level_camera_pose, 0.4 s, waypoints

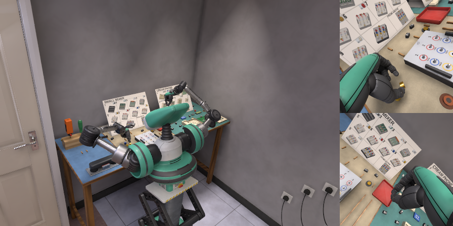R 49 773 1667, -2 100 1, -76 -2 65, 0, tips 14 42 124, 17 53 126, 7 44 68, -10 41 61, -21 41 55. L -228 1016 1490, 34 94 6, 15 1 -99, 17, tips 15 -25 124, 15 -70 125, 6 -43 74, -10 -40 66, -21 -39 60. Base. Camera 1065, 4 45 89, 100 -8 0
R512693667498600501424498565000t500500500i500500500m500500500r500500500l500500500 L443754623534594506515501401017t500500500i500500500m500500500r500500500l500500500 B500500500

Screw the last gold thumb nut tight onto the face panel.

Rt501503500i500497499 L443762622534594505515500401017i499500500
